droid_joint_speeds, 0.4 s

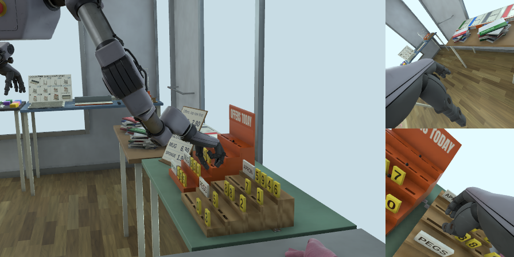R joints -34 34 88 -30 -45 104, 256 -580 138, 11 -17 -98, 48 -85 20, 20, tips 15 29 125, 22 64 125, 5 64 125, -11 40 66, -27 37 60. L joints 24 24 90 24 -77 0, 593 425 346, 0 0 -100, -100 0 0, 96, tips 15 12 123, 26 -105 124, 5 -106 125, -16 -106 122, -40 -102 103. Torso joints 715. Base. Camera -1168 -868 547, 95 24 -19, 24 -97 -2

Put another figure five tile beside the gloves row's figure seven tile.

[-0.50, 0.18, -0.20, -0.41, 0.31, 0.86, 0.78, 0.000, 0.000, 0.000, 0.000, 0.000, 0.000, 0.000, 0.000, 0.000, 0.000, 0.000, 0.000, 0.000, 0.000, 0.000, 0.00, 0.00, 0.00, 0.00, 0.00, 0.00, 0.00, 0.000, 0.000, 0.000, 0.000, 0.000, 0.000, 0.000, 0.000, 0.000, 0.000, 0.000, 0.000, 0.000, 0.000, 0.000, 0.000, 0.000, 0.000, 0.000]
